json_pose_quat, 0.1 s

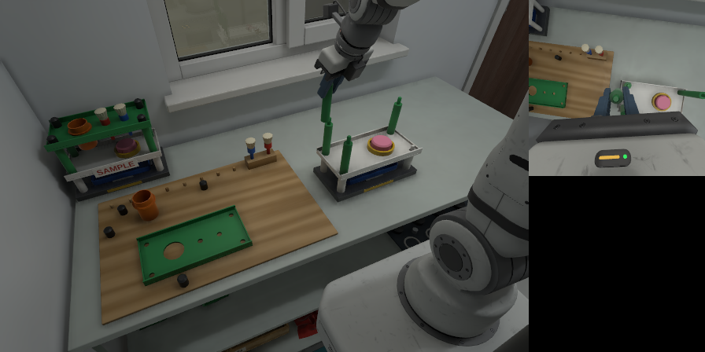R 505 -2 302, 40 8 -91, 21 -98 0, 21. Base. Camera -70 375 674, 68 -25 -69, -38 -92 -5
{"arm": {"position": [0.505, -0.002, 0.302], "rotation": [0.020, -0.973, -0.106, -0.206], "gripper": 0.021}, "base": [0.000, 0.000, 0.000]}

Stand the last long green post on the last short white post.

{"arm": {"position": [0.488, -0.060, 0.306], "rotation": [0.013, -0.975, -0.080, -0.205], "gripper": 0.011}}
